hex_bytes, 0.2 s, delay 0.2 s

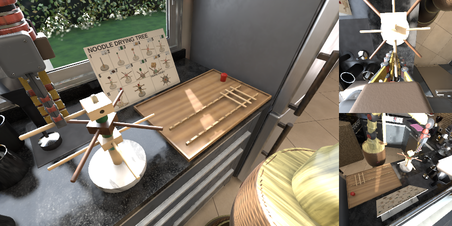R -246 252 271, 0 100 0, 63 0 -77, 9. Camera 536, -1 67 75, 100 1 0

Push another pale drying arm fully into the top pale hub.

8017FF800800800800D5B
